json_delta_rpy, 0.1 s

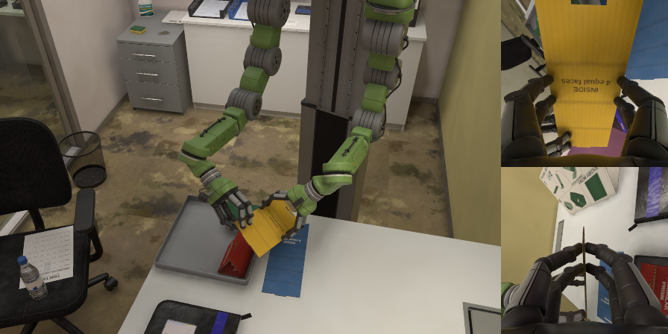R 620 53 259, 20 82 -54, 34 -57 -75, 0, tips 18 -7 145, 18 6 146, -18 6 146, -18 -6 146. L 500 92 195, 34 -57 -75, 21 82 -53, 95, tips 19 56 148, 18 -55 148, -18 -55 148, -18 58 147. Base. Camera 1363 602 1250, -63 -44 -64, -55 83 -2

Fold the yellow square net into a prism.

{"left": {"position": {"x": -0.7, "y": 0.4, "z": 1.0}, "grip": 0.88, "thumb": {"thumb_x": 0.0, "thumb_y": 3.5, "thumb_z": -0.9}, "index": {"index_x": 0.0, "index_y": -4.7, "index_z": -1.3}, "middle": {"middle_x": 0.0, "middle_y": -4.7, "middle_z": -1.3}, "ring": {"ring_x": 0.0, "ring_y": 3.9, "ring_z": -0.9}}}
